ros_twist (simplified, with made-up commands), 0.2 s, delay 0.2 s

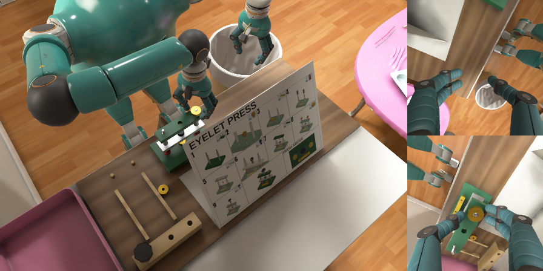R 414 6 170, 0 0 -100, 86 52 0, 35, tips 0 -26 145, 12 26 147, -12 25 146. L 374 232 214, 0 0 -100, -93 -37 0, 46, tips 0 32 145, 12 -31 146, -12 -31 146. Base. Camera 834 -287 900, -40 31 -86, 60 80 1

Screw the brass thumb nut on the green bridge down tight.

right_twist: {linear: {x: 0.004, y: -0.003, z: 0.001}, angular: {x: -0.01, y: -0.02, z: 2.17}}
right_gripper: {position: 0.035}
right_thumb: {thumb_x: 0.000, thumb_y: 0.000, thumb_z: 0.000}
right_index: {index_x: 0.000, index_y: 0.000, index_z: 0.000}
right_middle: {middle_x: 0.000, middle_y: 0.000, middle_z: 0.000}
left_twist: {linear: {x: 0.000, y: 0.000, z: 0.000}, angular: {x: 0.00, y: 0.00, z: 0.00}}
left_gripper: {position: 0.046}
left_thumb: {thumb_x: 0.000, thumb_y: 0.000, thumb_z: 0.000}
left_index: {index_x: 0.000, index_y: 0.000, index_z: 0.000}
left_middle: {middle_x: 0.000, middle_y: 0.000, middle_z: 0.000}
cmd_vel: {linear: {x: 0.000, y: 0.000}, angular: {z: 0.00}}
